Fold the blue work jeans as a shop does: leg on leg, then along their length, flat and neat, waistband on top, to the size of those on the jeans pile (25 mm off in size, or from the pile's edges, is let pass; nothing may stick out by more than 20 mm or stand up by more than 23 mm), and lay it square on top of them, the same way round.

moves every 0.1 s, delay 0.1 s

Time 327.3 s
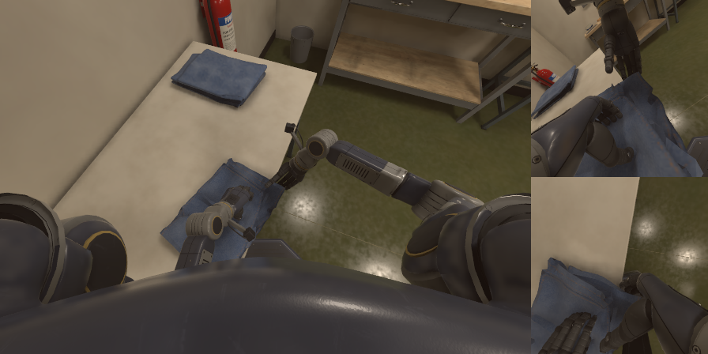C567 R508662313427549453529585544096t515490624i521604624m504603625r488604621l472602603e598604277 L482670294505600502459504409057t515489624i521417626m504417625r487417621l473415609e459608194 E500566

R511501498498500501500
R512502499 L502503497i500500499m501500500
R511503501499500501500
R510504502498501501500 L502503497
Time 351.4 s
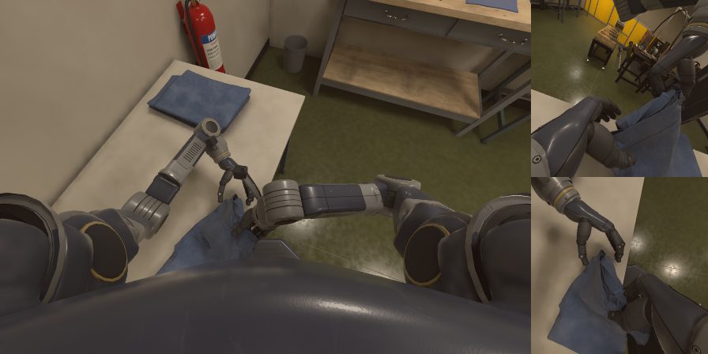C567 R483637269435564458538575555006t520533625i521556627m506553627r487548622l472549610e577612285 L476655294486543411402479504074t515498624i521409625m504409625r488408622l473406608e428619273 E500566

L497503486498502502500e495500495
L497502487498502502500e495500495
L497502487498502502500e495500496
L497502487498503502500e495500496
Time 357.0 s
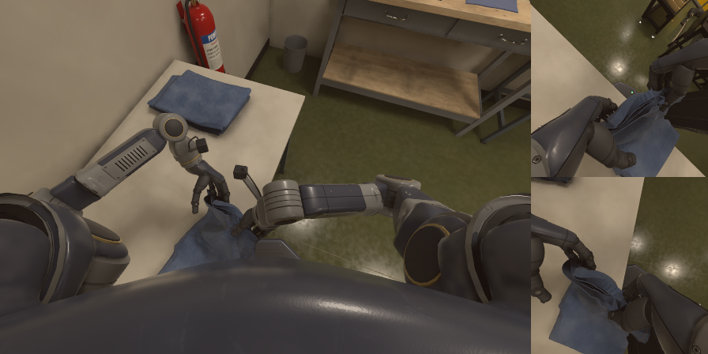C567 R483637269436564458538575555006t520533625i521556627m506553627r487548622l472549610e577612285 L462639286491549413431434469077t515498625i521404625m504408626r488407622l472406608e393596268 E500566

L508509504496506490500i500504501
L509509504496506491500
L509509505496506491500i500503500
L509509504496506491500
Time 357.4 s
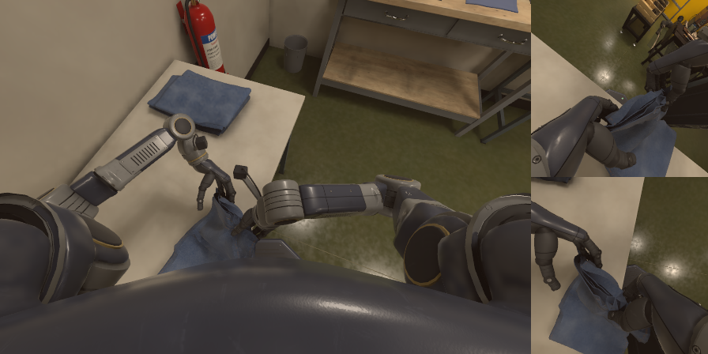C567 R483637269436564458538575555006t520533625i521556627m506553627r487548622l472549610e577612285 L465643288490545411420444481075t515498625i521408626m504409626r488407622l472406608e397600272 E500566

L509510504496506491500
L509510503496506491500i501500500
L509509502496506491500i500499500
L509509502496506491500i500499500
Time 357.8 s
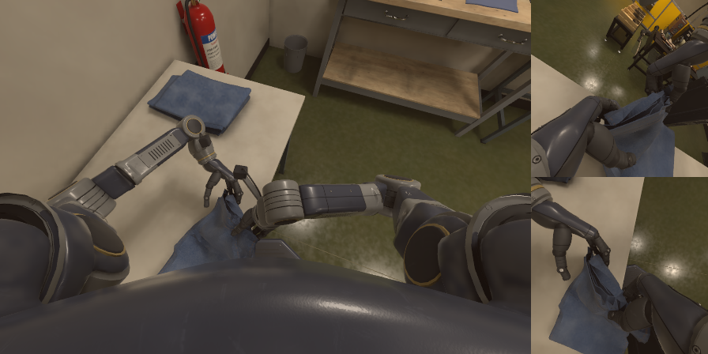C567 R483637269436564458538575555006t520533625i521556627m506553627r487548622l472549610e577612285 L468647290488540409411455492074t515498625i521409625m504409626r488407622l472406608e404603277 E500566

L509509500497506492500
L509508499497505493500
L508508498497504494500
L508508496498503495500
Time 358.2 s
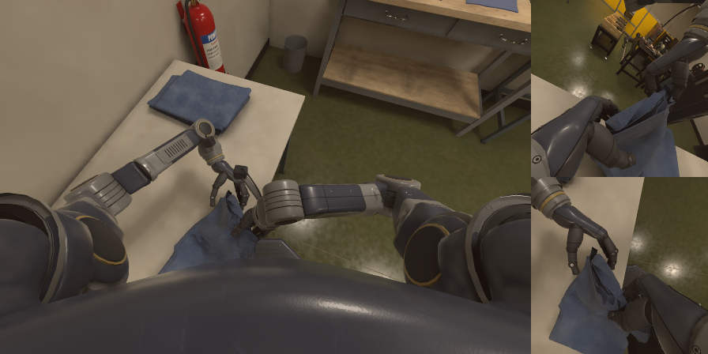C567 R483637269435564458538575555006t520533625i521556627m506553627r487548622l472549610e577612285 L472651291485537408406467503074t515498625i521409625m504409626r488407622l472406608e410605281 E500566

L508507495498503495500
L507506495498503496500e509500507
L504504497499502498500
hold
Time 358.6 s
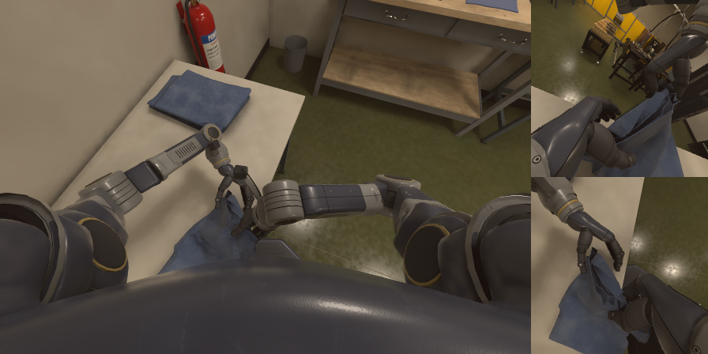C567 R483637269435564458538575555006t520533625i521556627m506553627r487548622l472549610e577612285 L475655289482534408404475509074t515498625i521409625m504409626r488407622l472406608e415607284 E500566

hold
hold
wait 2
L498498496500499501500t500498500i500503500m500503500r500502500l500503501
L496496493499499502500t500496500i500505500m500505500r500504500l500504502
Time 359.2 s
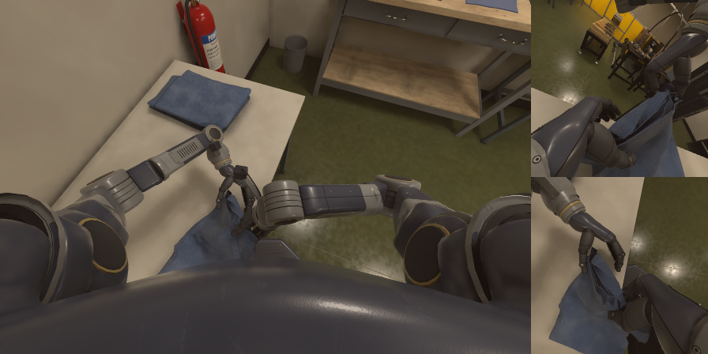C567 R483637269435564458538575555006t520533625i521556627m506553627r487548622l472549610e577612285 L475655290482535408404475509074t515498625i521409625m504409626r488407622l472406608e415607284 E500566

L495496492499499502500
L496496492499498502500t500496500i500505500m500505500r500504500l500506501
L496496493499498503500t500496500i500505500m500505500r500504500l500504500
L495497493499498503500t500496500i500505500m500505500r500504500l500501499
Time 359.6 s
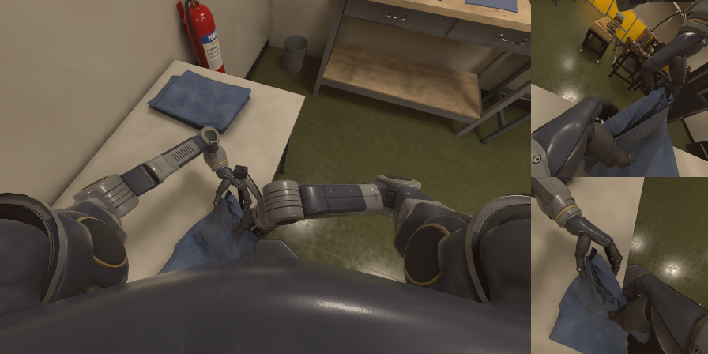C567 R483637269435564458538575555006t520533625i521556627m506553627r487548622l472549610e577612285 L473654287483533407404472507065t515494625i521414625m504414626r488411622l473413610e412607280 E500566

L495497492499498503500t500496500i500505500m500505500r500505500l499498499
L496496493499499502500t500496500i500505500m500505500r500505500l499497498
L498497496t500496500i500505500m500506500r500505500l499496498
L499499498t500496500i500505500m500506500r500505500l499492498
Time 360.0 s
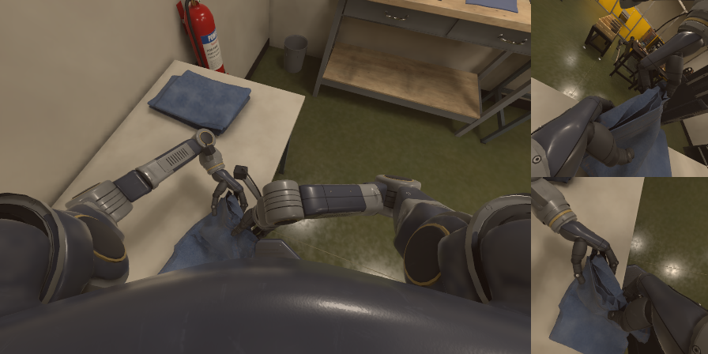C567 R483637269435564458538575555006t520533625i521556627m506553627r487548622l472549610e577612285 L471652284485531406405468505053t515489625i521421625m504421626r488418622l473418611e409608277 E500566

Lt500496500i500505500m500506500r500505500
Lt500496500i500505500m500506500r500505500
Lt500496500i500505500m500506500r500505500
Lt500496500i500505500m500506500r500505500
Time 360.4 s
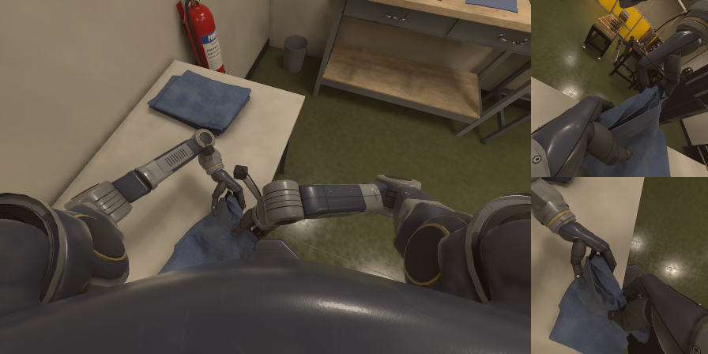C567 R483637269435564458538575555006t520533625i521556627m506553627r487548622l472549610e577612285 L471652284484531406405468505042t515485625i521426626m504428626r488424622l472410609e409608276 E500566

Lt500495500i500506500m500506500r500506500
Li500506500m500506500r500506500
Lt500495500i500506500m500506500r500506500
Lt500495500i500506500m500506500r500506500
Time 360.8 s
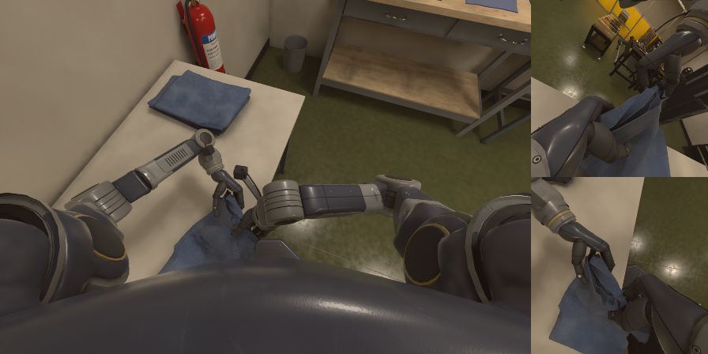C567 R483637269435564458538575555006t520533625i521556627m506553627r487548622l472549610e577612285 L471652284484531406405468505032t515480625i521432626m504434626r488430622l472410609e409608276 E500566

Li500506500m500506500r500506500
Lt499495500i500506500m500506500r500506500
Lt499495500i500507500m500506500r500506500
Lt500495499i500507499m500507499r500506500
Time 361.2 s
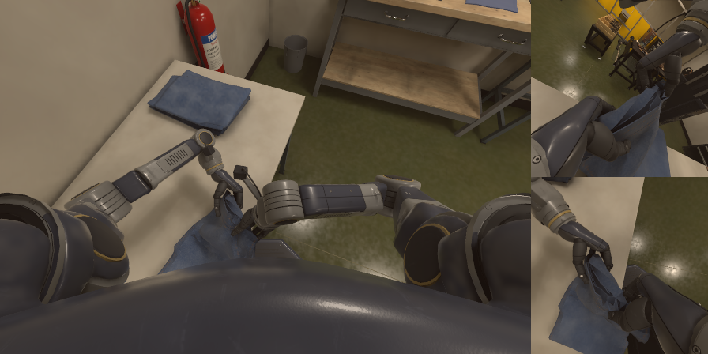C567 R483637269435564458538575555006t520533625i521556627m506553627r487548622l472549610e577612285 L471652284484531406405468505021t515476625i521438626m504441626r488437622l472410609e409608276 E500566

Lt500494500i500508499m500507499r500506500
Lt500494500i500508499m500507499r500506500
Lt500499500m500507499r500506499
Li500508499m500508499r499506499
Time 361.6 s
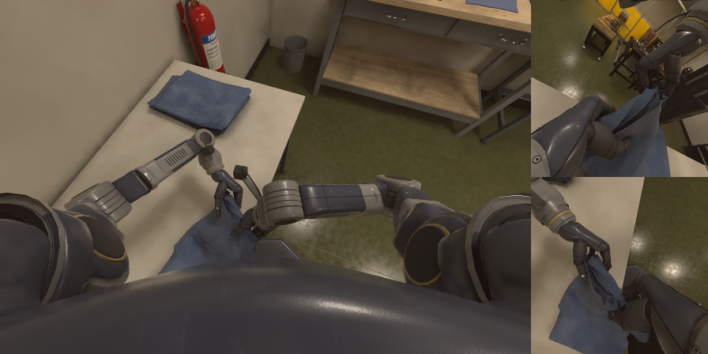C567 R483637269436564458538575555006t520533625i521556627m506553627r487548622l472549610e577612285 L471652284484531406405468505014t515474625i521443626m504446627r488444622l472410609e409608276 E500566

Li500509498m500507498r500506500
Lt500494499i500507498m500503498r500505500
Lt501478495i499510496m501506496
Lt503464488i498515493m501510494l500501500
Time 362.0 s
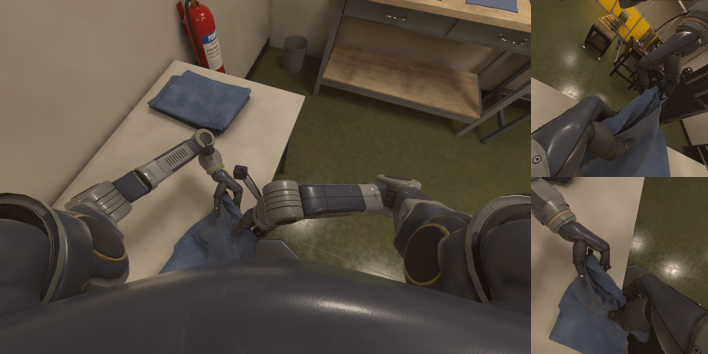C567 R483637269436564458538575555006t520533625i521556627m506553627r487548622l472549610e577612285 L471652284484531406405468505014t515478626i521448626m504450627r488451622l472410609e409608276 E500566

Lt505455481i498520490m501513493l500502501
hold
Lt506457481l500502501
Li499522489l501501500
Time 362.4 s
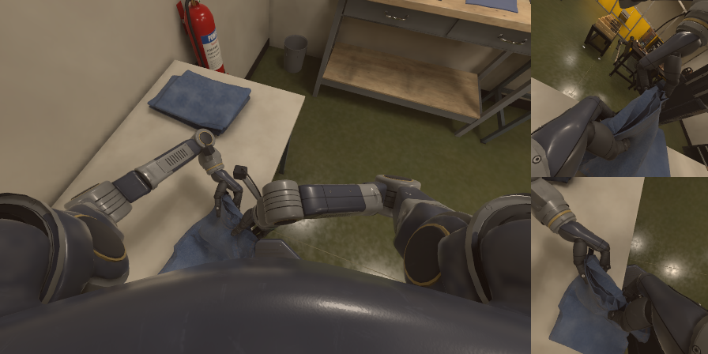C567 R483637269436564458538575555006t520533625i521556627m506553627r487548622l472549610e577612285 L471652284484531406405468505009t515473625i520448626m506450627r488452622l472411609e409608276 E500566

hold
Lm499514493l501499500
Li498523489
L500499499500499501500m499515492
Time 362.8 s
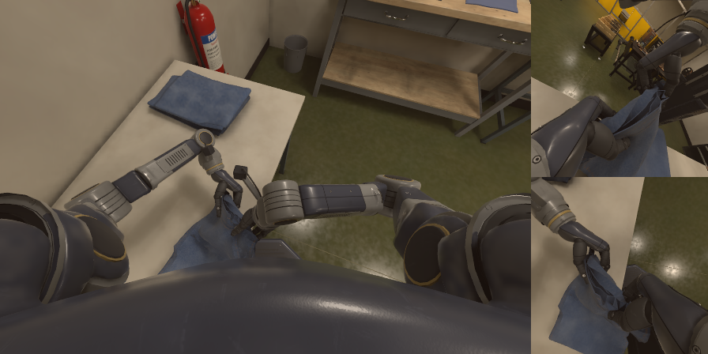C567 R483637269436564458538575555006t520533625i521556627m506553627r487548622l472549610e577612285 L471652284484531406405468505009t515473625i521448626m506449627r488452622l472414610e409608276 E500566

R501498499 L500498499501499502500
R501498499501500500500 L498497499502498503500t505458482
R500497500 L497495500503496504500l500501500
R500496500502500499500 L496493500505495505500
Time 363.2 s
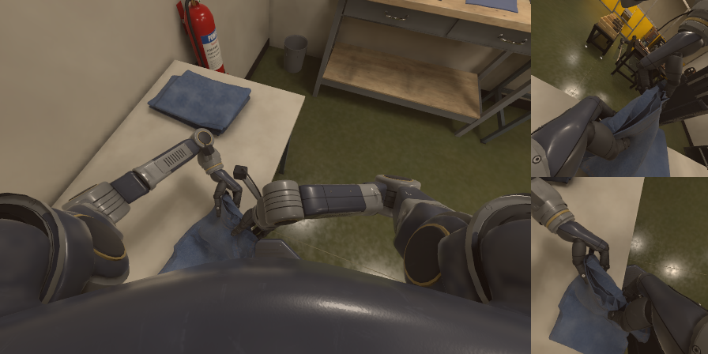C567 R483637269436564458538574555006t520533625i521556627m506553627r487548622l472549610e577612285 L470651284486532406406465502009t515472625i521448626m505449627r488451622l472412609e407607274 E500566

R501496501503500499500 L496492501506494506500t505458481i497524489
R501496501503500499500 L495490501507492507500l500501500
R500495501503501499500 L494489501508491509500
R500495501503501499500 L494488501508491509500l500501500e484490489
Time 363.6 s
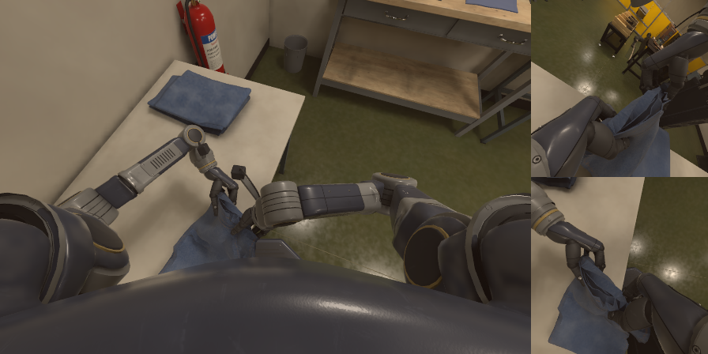C567 R483636269437567460539571558006t520533625i521556627m506553627r487548622l472549610e574611287 L468648285493540409411457488009t514472625i522448626m505449627r487450623l472413610e401605269 E500566

R500495501503500499500 L495487501508492509500l500501500
R501495501503500499500 L495487500508492509500
R501495501503500499500 L496487500508491509500l500501500
R501495501503500499500 L496487500508491509500i496524488
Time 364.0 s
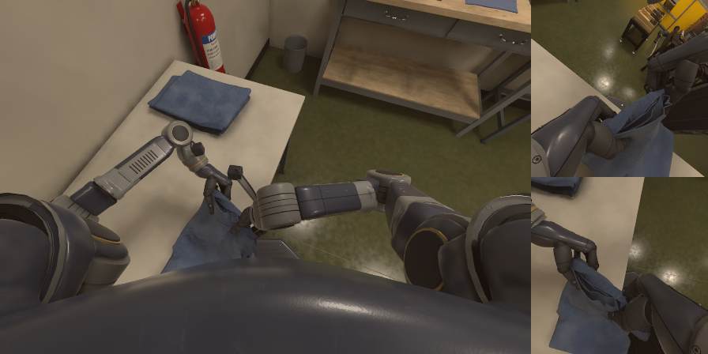C567 R483634270438569463540568561006t520533625i521556627m506553627r487548622l472549610e572611288 L466643286498550414420447471009t513472625i522448626m505448628r487450623l472415610e395601264 E500566

R501495501503500499500 L496487499508491509500
R500496501503500499500 L497488499508491509500l500501500
R500496500503500499500 L498488499507491509500
R501496500503501499500 L498487499508491509500r501508496
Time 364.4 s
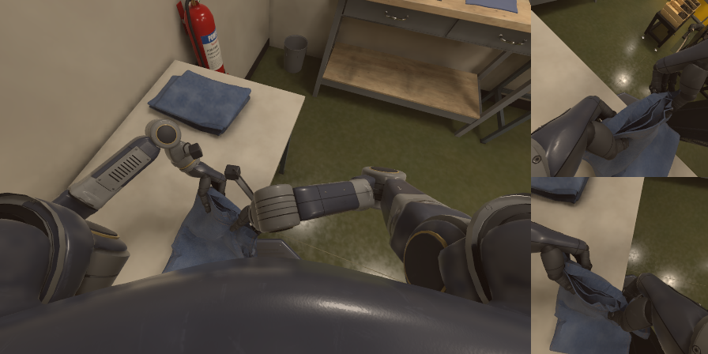C567 R483633271439572466541565564006t520533625i521556627m506553627r487548622l472549610e569611290 L464639286502559420431442456009t512472625i522448626m505448628r487449623l472415610e391599260 E500566

R501496501503501499500 L498486498508491509500
R500495501503500499500 L498486498508491509500
R500495501503500499500 L497486499508491509500
R500495501504499498500 L497485500508492507500
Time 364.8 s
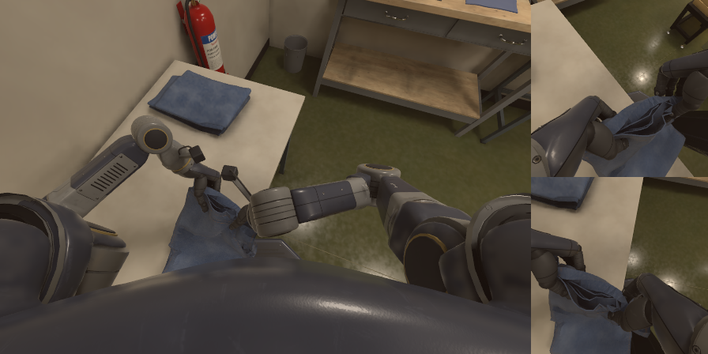C567 R483631272440574470543561566006t520533625i521556627m506553627r487548622l472549610e567610292 L463634286504569428447440440009t512472625i522448626m505448628r486451622l472416610e388595257 E500566

R500494502504498497500 L498485500507494504500
R500492504505498497500 L498484501506495501500
R501489506506497497500 L498483504506496498500e495494494
R501487507506497497500 L498483506505497497500
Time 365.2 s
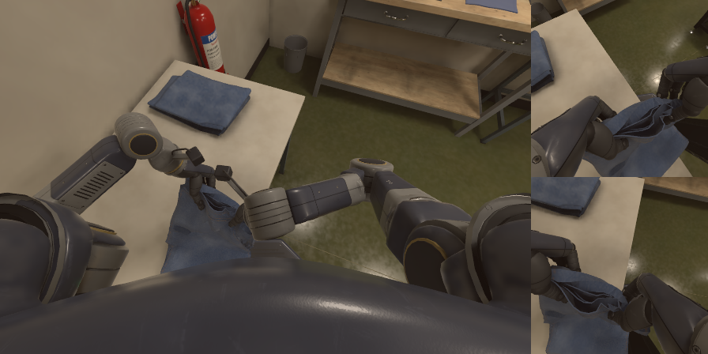C567 R483628274444578474543555571006t520533625i521556627m506553627r487548622l472549610e562608295 L461628287506577436457444429009t512472625i522448626m505448628r486451622l472416610e386593255 E500566

R501486509505497497500e489487514 L499483508505497497500
R501484511505497497500 L499482509506496497500
R501482513506497497500e492481517 L500481511506496497500
R501481515506496497500e494472522 L501480512506497497500
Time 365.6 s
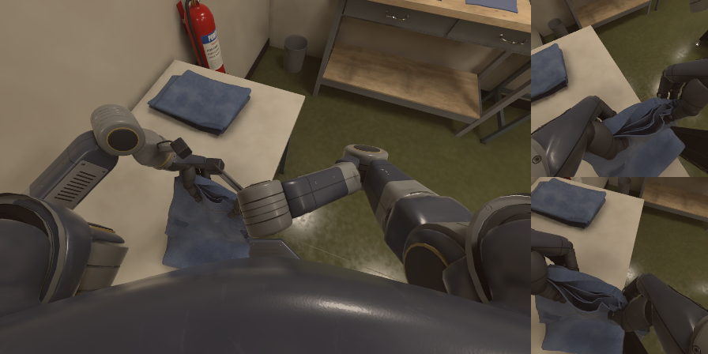C567 R483621280449583478542546578006t520533625i521556627m506553627r487548622l472549610e556600302 L461620291514582445459454421009t512472625i522448626m505448628r486451622l472416610e385591252 E500566

R502479517506496497500e496467523 L501480514506497497500
R502479516506497497500e497467521 L501480514505497497500
R502479516505498497500e498469517 L501481514505497498500
R501481514504498498500e501471514 L501484512504497498500
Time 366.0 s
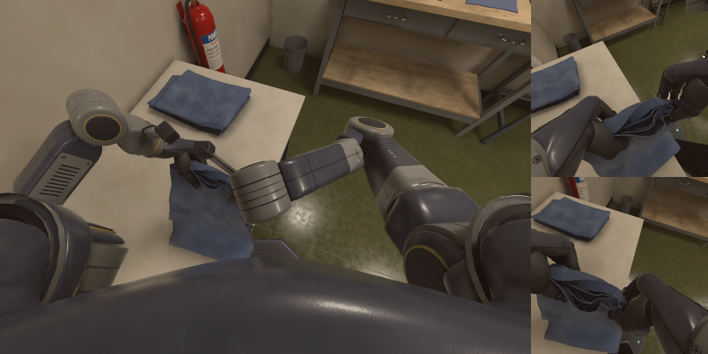C567 R483612287454587484540537584006t520533625i521556627m506553627r487548622l472549610e555586312 L461612298520586453460463416009t512472625i522448626m505448628r486451622l472416610e384589255 E500566

R501484511504498498500e503471513 L501487510503498498500
R502488508503498498500e504474510 L502489507503499499500
R502492506502499499500e504481506 L502492504502499499500
R501495503e504489504 L501495502
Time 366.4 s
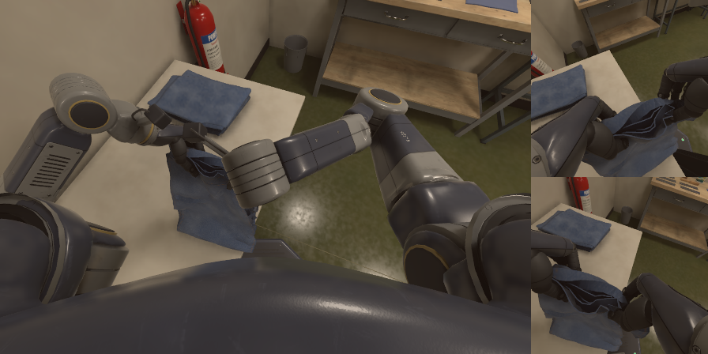C567 R484607292457589486538532587006t520533625i521556627m506553627r487548622l472549610e555577315 L461607302523587457462468413009t512472625i522448626m505448628r486451622l472416610e384588257 E500566

L501498500501499500500
hold
hold
L501498499
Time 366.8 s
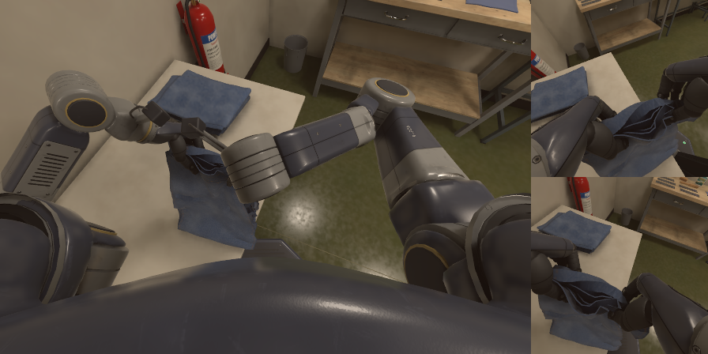C567 R484606293457589487538531587006t520533625i521556627m506553627r487548622l472549610e556574316 L461606303524588459462469413009t512472625i522448626m505448628r486451622l472416610e384588257 E500566

hold
hold
hold
hold
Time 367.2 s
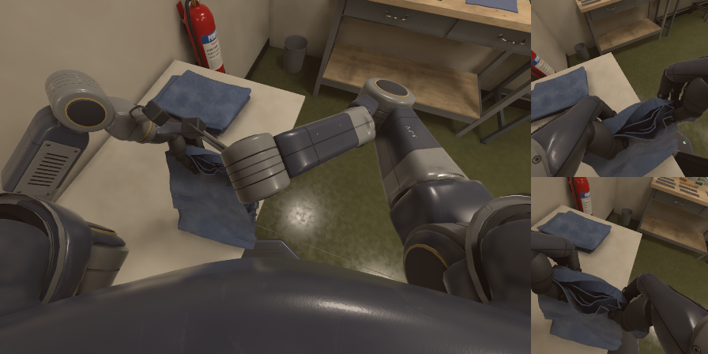C567 R484606293457589487538531587006t520533625i521556627m506553627r487548622l472549610e556574316 L461606303524588459462469413009t512472625i522448626m505448628r486451622l472416610e384588257 E500566

hold
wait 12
R502497500501500500500e502494502 L501498500
R503496501501499500500e504490502 L502496500501499500500
R503495503501498500500e508487503 L502494502501498500500
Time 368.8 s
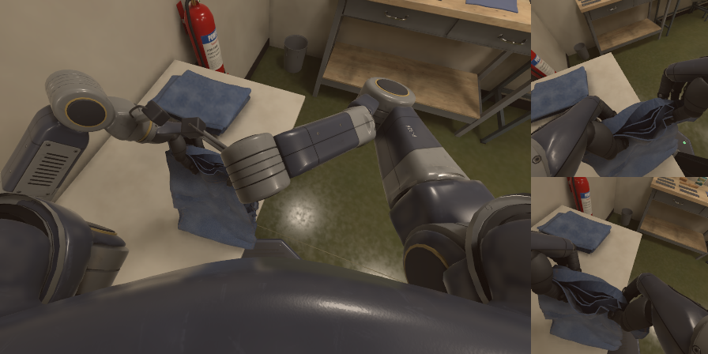C567 R484606293457589487538531587006t520533625i521556627m506553627r487548622l472549610e556573316 L461606303524588459462469413009t512472625i522448626m505448628r486451622l472416610e384587257 E500566

R504493504502498499500e507483504 L503492503502498500500
R506490507503498499500e510478504 L504490504502498500500
R507489508503497499500e513472503 L505488506503497499500
R508488510503496499500e516471501 L505487507503496499500
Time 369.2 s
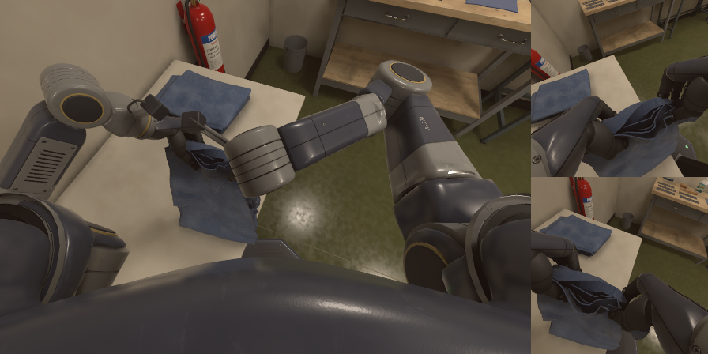C567 R485602297458590489535528589006t520533625i521556627m506553627r487548622l472549610e561562318 L462603306526589462465472411009t512472625i522448626m505448628r486451622l472416610e384586260 E500566

R508487511503496499500e518472500 L505486507503496500500
R508486511503496499500e518469497 L506486507504496500500
R509486511503496499500e519471496 L507486507504496499500
R509487510504496499500e519481496 L507486507504496499500
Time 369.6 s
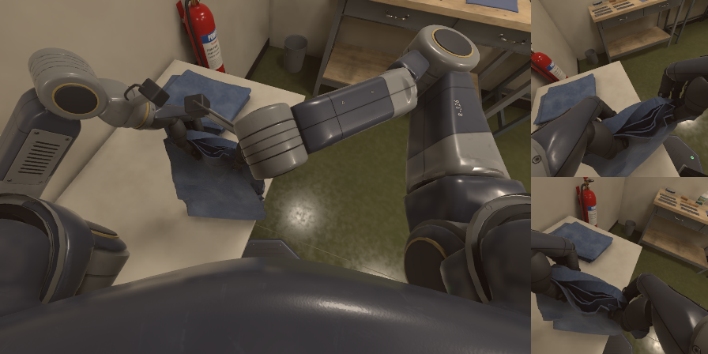C567 R488598301460591490531524592006t521534625i521556627m506553627r487548622l472549610e566553318 L464598309529590467469476408009t512472625i522448626m505448628r486451622l472416610e383583264 E500566

R510488510504496498500e517491496 L507487507503495499500
R510487510503496498500e516493495 L507487508503495499500
R509487511503496499500e516493494 L507487508504496500500
R509488511503496499500e517495494 L508488507504496500500
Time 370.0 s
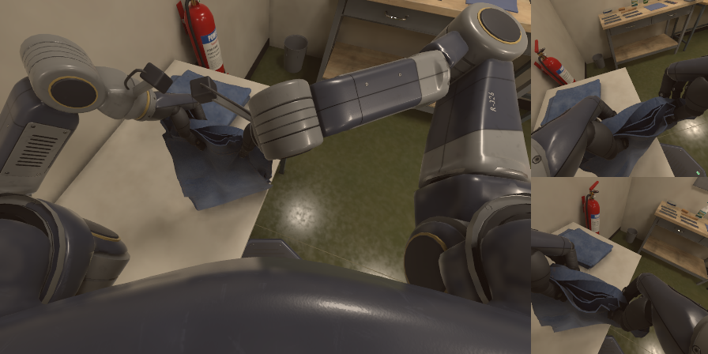C567 R492593307463593492525518595006t521534625i521556627m506553627r487548622l472549610e574546316 L467593313532591474475481405009t512472625i522448626m505448628r486451622l472416610e383580269 E500566

R510488511504496499500 L508488507503496499500
R510488510504496499500 L507488507503496499500
R511489510503496499500 L507488507503496500500
R511489511502496499500 L508488508503496500500
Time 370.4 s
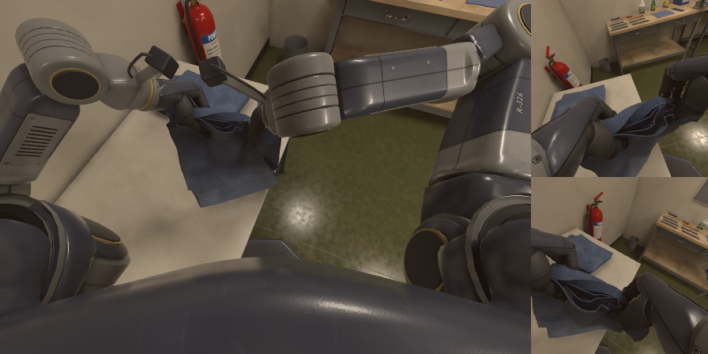C567 R495588312465594495519513597006t521534625i521556627m506552627r487548622l472549610e581544313 L470588317535592480481486403009t512472625i522448626m505448628r486451622l472416610e384577274 E500566

R511489511502496500500 L508489508502496500500
R512490511502497500500 L509489507502496500500
R512490511502497500500 L509489507502495500500
R512490511502496500500e519500489 L509489508502495500500
